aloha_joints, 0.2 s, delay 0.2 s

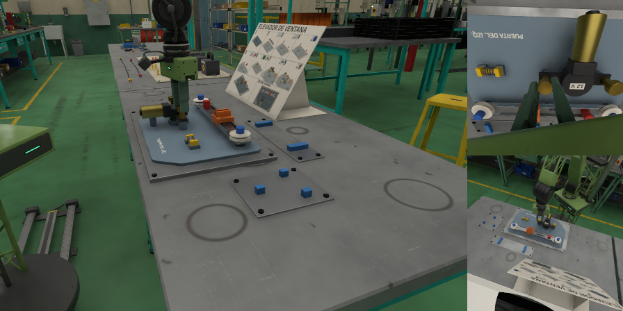R joints -17 26 124 0 30 147, 648 182 68, 0 0 -100, -77 64 0, 23. Torso joints 561. Base. Camera 950 -549 301, -20 89 -42, 98 22 -1
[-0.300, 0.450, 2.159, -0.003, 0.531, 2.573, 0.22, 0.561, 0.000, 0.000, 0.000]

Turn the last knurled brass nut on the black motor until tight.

[-0.300, 0.449, 2.158, -0.004, 0.534, 2.967, 0.00, 0.561, 0.000, 0.000, 0.000]
